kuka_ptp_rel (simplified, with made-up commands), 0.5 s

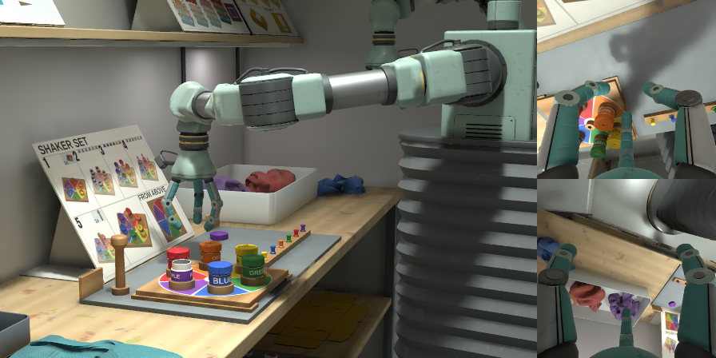R joints -27 133 28 114 -81 84 105, 409 -325 306, 0 0 -100, 0 100 0, 142, tips 0 -82 147, 71 41 147, -71 41 147. L joints 80 51 -86 85 -129 103 -63, 543 352 99, 1 0 -100, 43 -91 0, 54, tips 0 35 146, 30 -18 146, -30 -17 146. Torso joints 396. Base. Camera -368 1642 447, 49 -86 -16, -87 -50 0

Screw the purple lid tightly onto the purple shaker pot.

R: PTP_REL {A1 0.08, A2 -0.04, A3 -0.02, A4 0.08, A5 -0.02, A6 0.01, A7 0.03}
L: PTP_REL {A1 -4.29, A2 -18.94, A3 6.74, A4 -12.66, A5 -9.57, A6 5.68, A7 55.88}
L: GRIP(53.8)
